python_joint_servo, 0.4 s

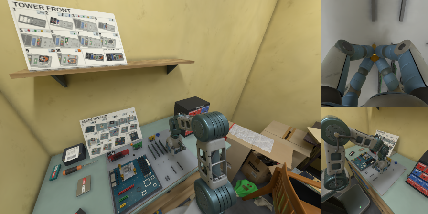R joints 78 -67 15 116 0 49 -56, 431 -228 73, 0 0 -100, 70 71 0, 10, tips 0 -14 156, 15 0 156, 0 15 157, -14 0 157. Torso joints 590. Base. Camera 19 118 739, 76 -44 -48, -50 -87 0
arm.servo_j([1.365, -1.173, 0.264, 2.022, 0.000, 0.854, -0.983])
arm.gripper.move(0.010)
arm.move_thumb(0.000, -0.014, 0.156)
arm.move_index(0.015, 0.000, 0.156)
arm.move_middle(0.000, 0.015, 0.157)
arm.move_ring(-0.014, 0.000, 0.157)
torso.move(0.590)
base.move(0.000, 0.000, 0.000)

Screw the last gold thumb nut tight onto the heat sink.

arm.servo_j([1.276, -1.227, 0.205, 2.019, -0.001, 0.914, -0.979])
arm.gripper.move(0.000)
arm.move_thumb(0.000, 0.007, 0.143)
arm.move_index(-0.017, 0.000, 0.133)
arm.move_middle(0.000, -0.018, 0.132)
arm.move_ring(0.019, 0.000, 0.132)
